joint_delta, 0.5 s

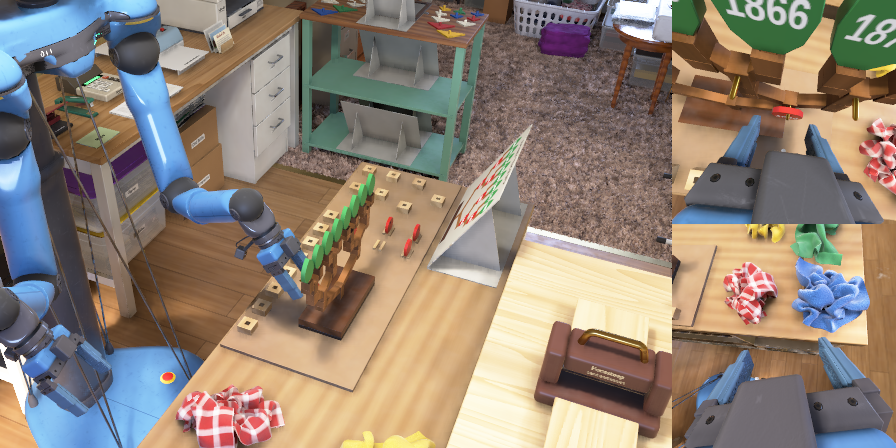R joints 55 0 130 39 -109 -50, 390 -428 167, 61 16 -78, 26 -97 0, 94. L joints -25 17 103 -15 -85 22, 608 31 140, 61 1 -79, 0 -100 -1, 65. Torso joints 665. Base. Camera 1135 -1088 1204, -30 75 -59, 92 39 3

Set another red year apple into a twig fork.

L601403630558485409500 B500500500
